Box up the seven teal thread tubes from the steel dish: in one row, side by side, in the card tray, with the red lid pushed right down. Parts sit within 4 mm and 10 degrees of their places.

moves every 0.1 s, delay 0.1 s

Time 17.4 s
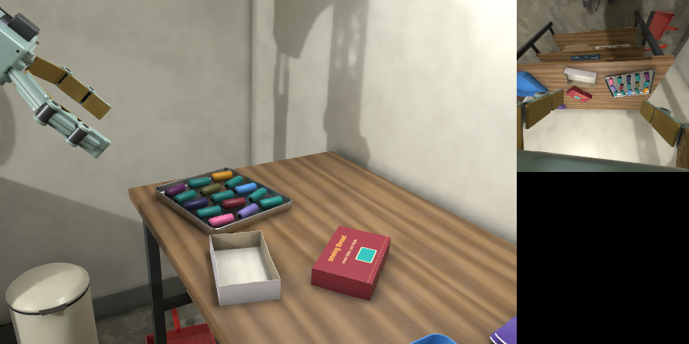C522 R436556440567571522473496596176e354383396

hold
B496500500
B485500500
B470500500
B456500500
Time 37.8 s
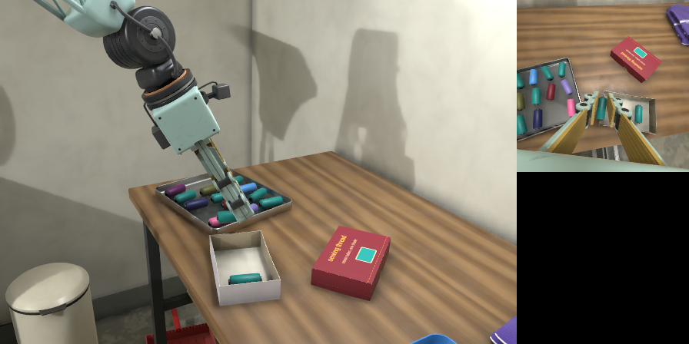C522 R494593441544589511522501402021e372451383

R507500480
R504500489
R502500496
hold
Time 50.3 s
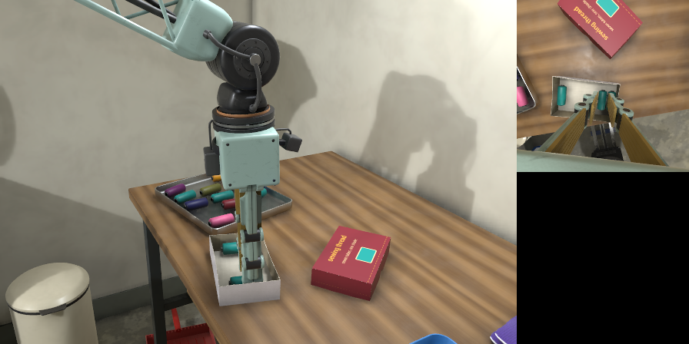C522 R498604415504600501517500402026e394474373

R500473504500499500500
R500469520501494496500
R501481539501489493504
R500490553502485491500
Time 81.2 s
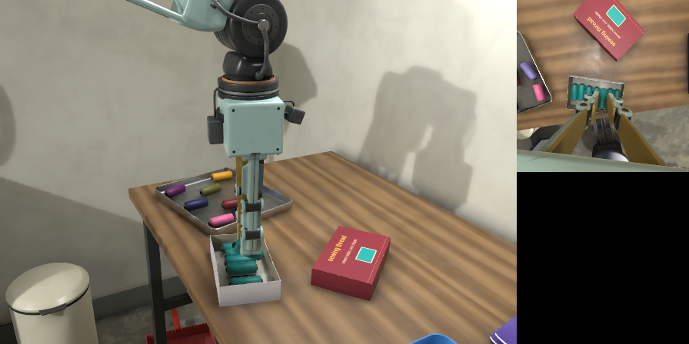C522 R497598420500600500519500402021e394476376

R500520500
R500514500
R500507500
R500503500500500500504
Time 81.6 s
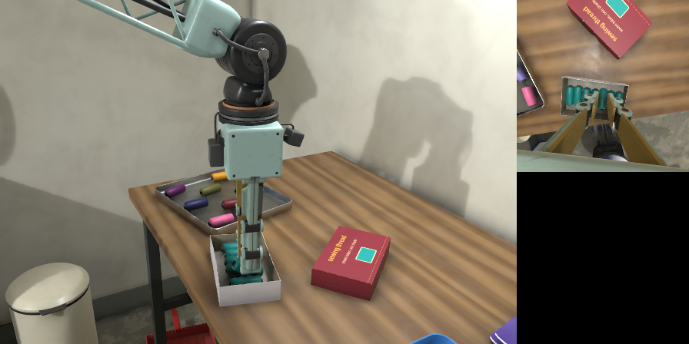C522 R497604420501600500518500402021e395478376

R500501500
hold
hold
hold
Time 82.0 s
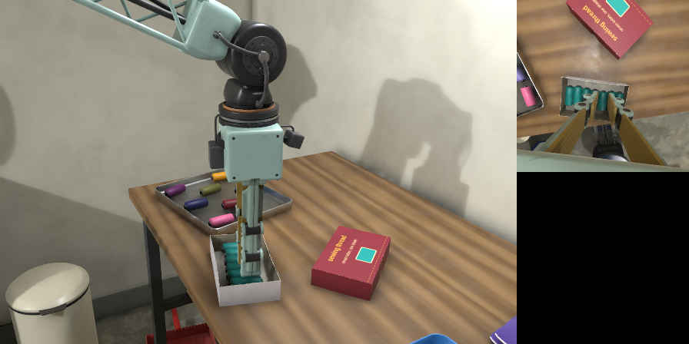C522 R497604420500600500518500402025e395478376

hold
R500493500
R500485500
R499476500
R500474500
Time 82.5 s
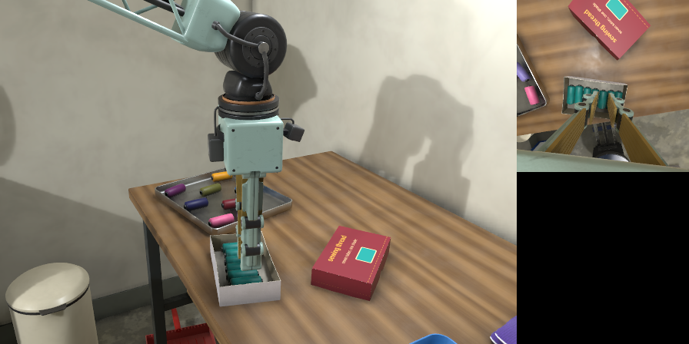C522 R497599420501600500518500402025e394476376

R500478500
R500487500
R500496500
R500499500
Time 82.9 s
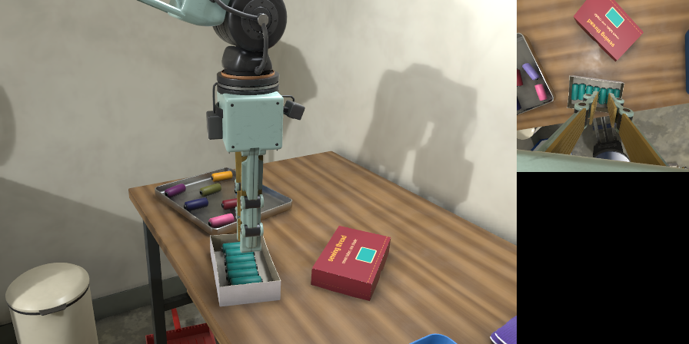C522 R497592420501600500518500402026e393473375

hold
hold
R506500500500496498540
R513500500501492495540
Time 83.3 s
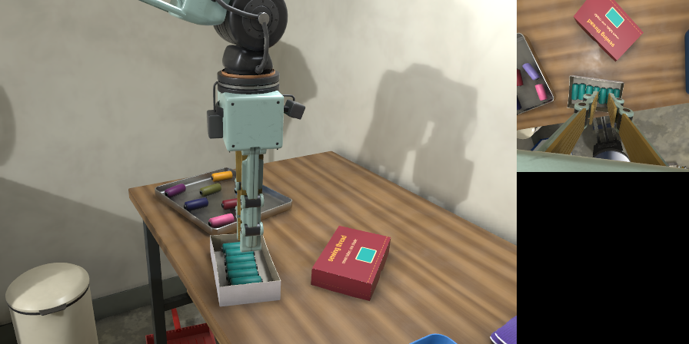C522 R498592420501600500520500402026e393474375

R519499500502488493540
R523499500502485492540
R525499500503484492540
R525499500504484492540
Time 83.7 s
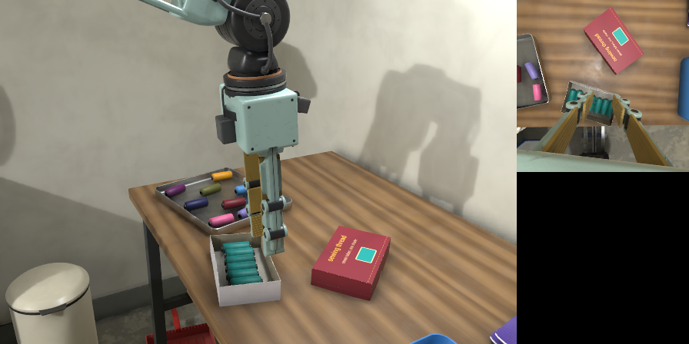C522 R507592420510599504540500408064e394474373

R525498500505484491540
R525498501505484491540
R525499501505485492538
R526499500506485492500
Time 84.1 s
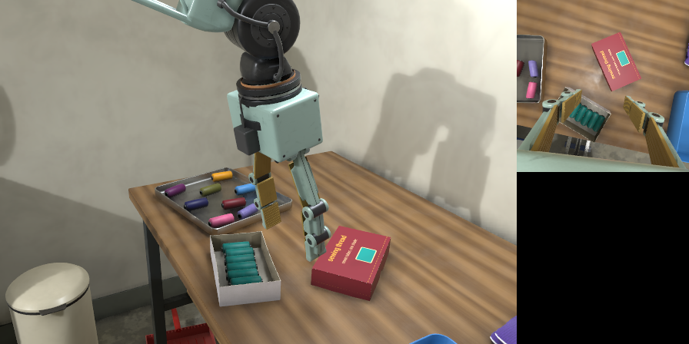C522 R517591420519597514560500420122e396475369

R525499500506484492500
R525498500507484493500
R525498501507484493500
R526499501508484493500
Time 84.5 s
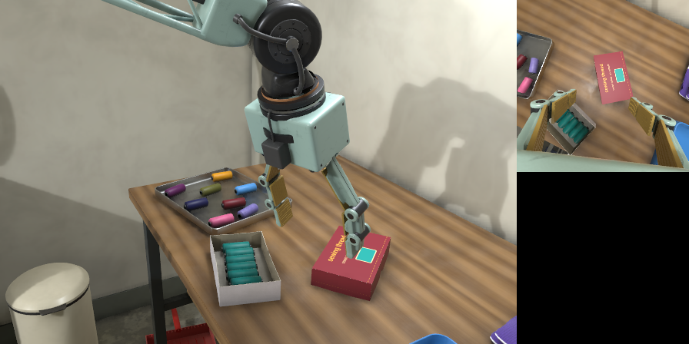C522 R528591420522594526577500436131e401480364

R525499501509484494500
R525499500509485495500
R520500501507488496500
R514499501506491497500
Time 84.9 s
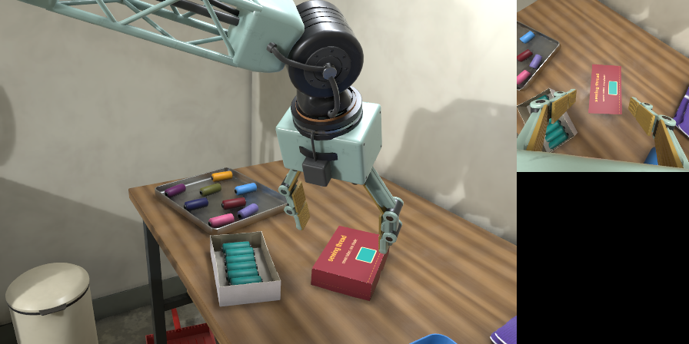C522 R537591420521589540589500454131e408492358

R508499502504495498500
hold
hold
hold
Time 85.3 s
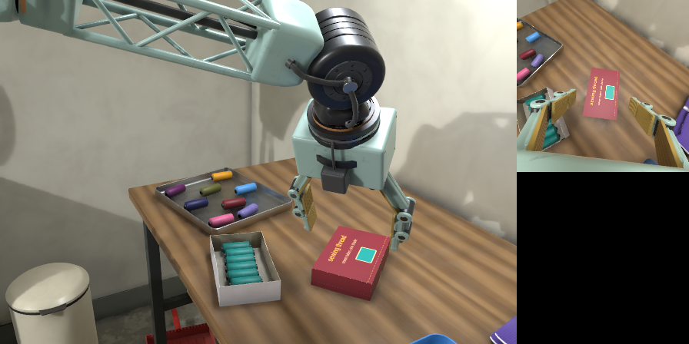C522 R539591421520588544591500458131e410495356

hold
hold
hold
R506505512
R511510523
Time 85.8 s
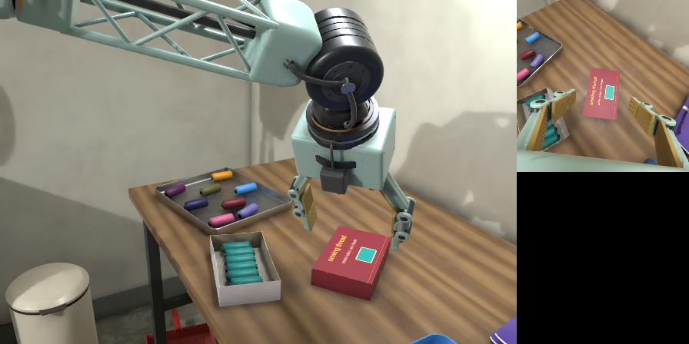C522 R540590421520588544591500458131e410497357

R511521525
R508524517501501499500
R505526509
R502526503501500499500
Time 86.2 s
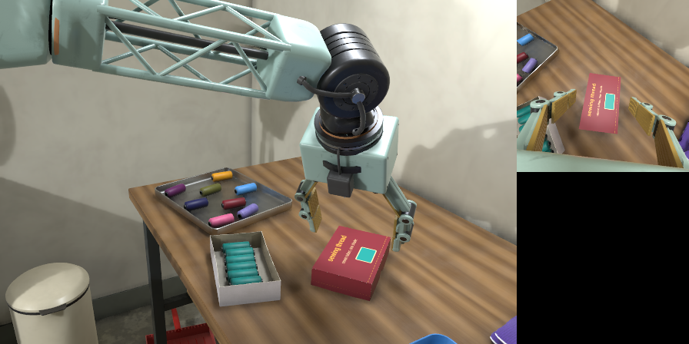C522 R543599430520588543590500457131e414510362

R501521500
R500516500
R500509500
R500504500
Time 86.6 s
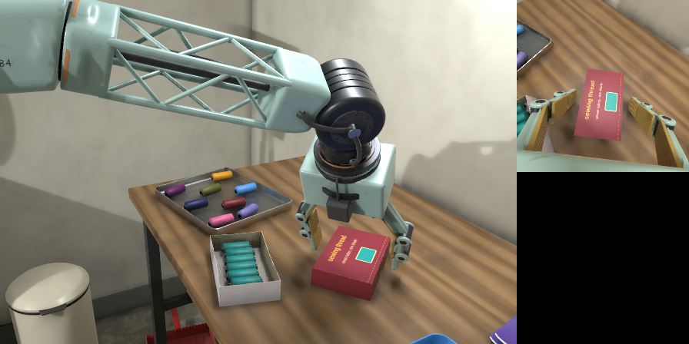C522 R544607430521587544591500458131e414513362

hold
hold
hold
R500500500500500500471
hold
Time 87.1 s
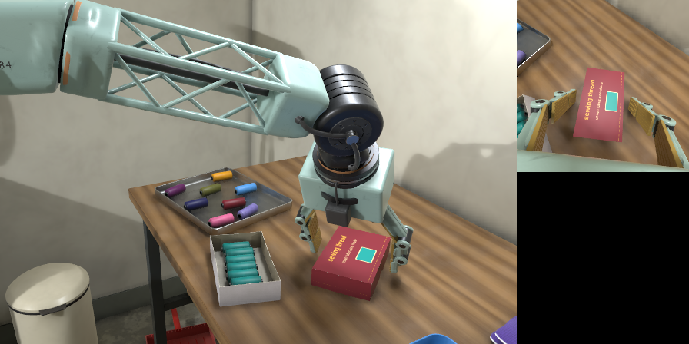C522 R544607430521587544590500457131e414512362

hold
hold
hold
hold
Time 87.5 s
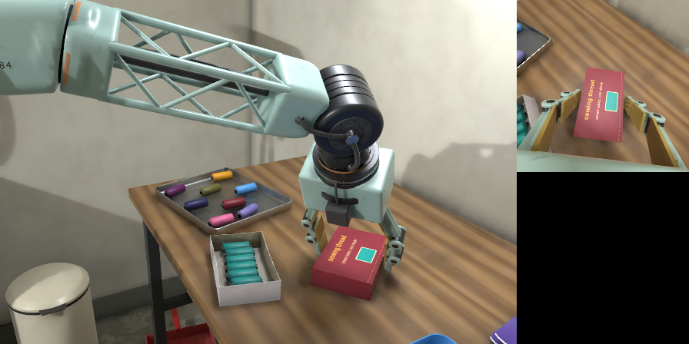C522 R544607430521587544590500457104e414512362

hold
hold
R500488500
R499475500
R493463499500497500500
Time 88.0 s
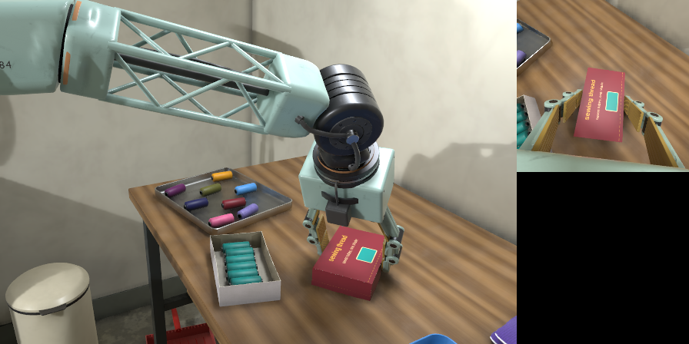C522 R544604430521587544590500457103e414510361

R486463497501493501500
R473474495502489502500
R462488494503485502500
R456497494504483502500
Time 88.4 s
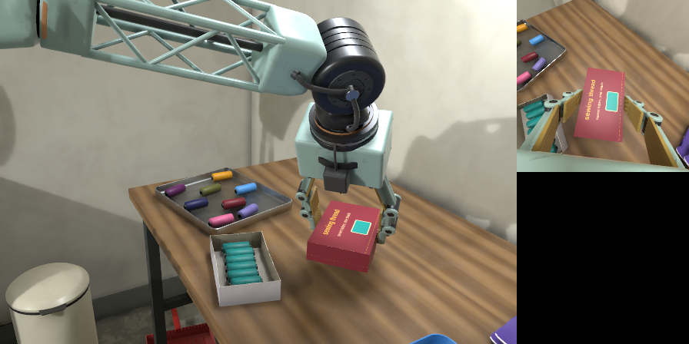C522 R536592428515587548595501468103e410496358

R455499493503483503500
R456500492503483504500
R455500493503482505500
R456500492502482505500
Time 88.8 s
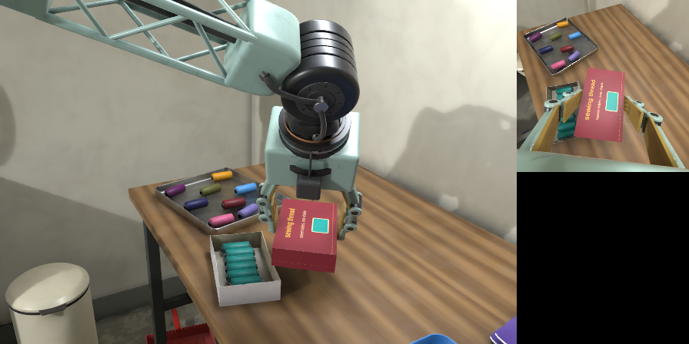C522 R517592425502584554600503491103e406484353

R456500494502482505500
R463500495501485505500
R472500496501488504500
R482500497501492503500
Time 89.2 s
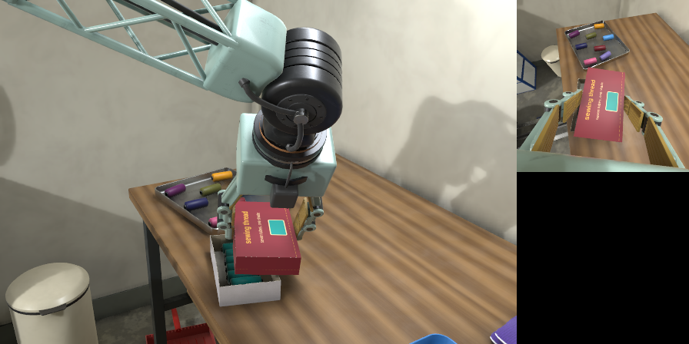C522 R501591422487582555599507512103e404479351

R490501498500495503500
hold
hold
R500500500500499501500
